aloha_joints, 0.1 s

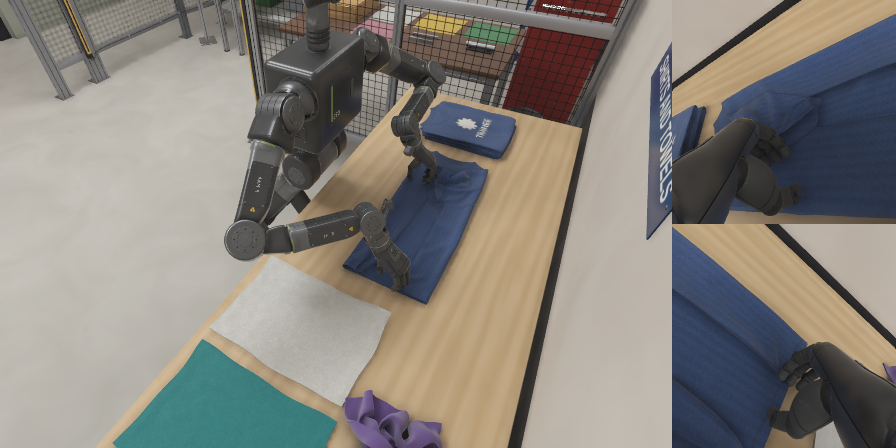R joints 15 57 -38 122 32 -73 49, 367 -265 832, -16 1 -99, 99 0 -16, 37, tips 15 21 124, 21 72 125, 4 73 125, -13 73 122, -28 75 109. L joints 48 48 -88 135 22 -97 108, 287 165 837, -15 -7 -99, -91 -37 17, 37, tips 15 -21 124, 21 -72 125, 4 -73 125, -13 -73 122, -28 -75 109. Torso joints 344. Base. Camera 573 -943 1761, -34 61 -72, 87 48 0
[0.833, 0.841, -1.539, 2.357, 0.391, -1.699, 1.879, 0.38, 0.015, -0.021, 0.124, 0.021, -0.072, 0.125, 0.004, -0.073, 0.125, -0.013, -0.073, 0.122, -0.028, -0.075, 0.109, 0.263, 0.987, -0.655, 2.128, 0.561, -1.273, 0.860, 0.38, 0.015, 0.021, 0.124, 0.021, 0.072, 0.125, 0.004, 0.073, 0.125, -0.013, 0.073, 0.122, -0.028, 0.075, 0.109, 0.344, 0.000, 0.000, 0.000]

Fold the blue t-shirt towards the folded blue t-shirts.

[0.850, 0.838, -1.561, 2.369, 0.400, -1.706, 1.900, 0.39, 0.015, -0.020, 0.124, 0.021, -0.072, 0.125, 0.004, -0.073, 0.125, -0.013, -0.073, 0.122, -0.028, -0.074, 0.109, 0.263, 0.995, -0.653, 2.139, 0.569, -1.284, 0.862, 0.39, 0.015, 0.021, 0.124, 0.021, 0.073, 0.125, 0.004, 0.072, 0.125, -0.013, 0.073, 0.122, -0.028, 0.075, 0.109, 0.343, 0.000, 0.000, 0.000]
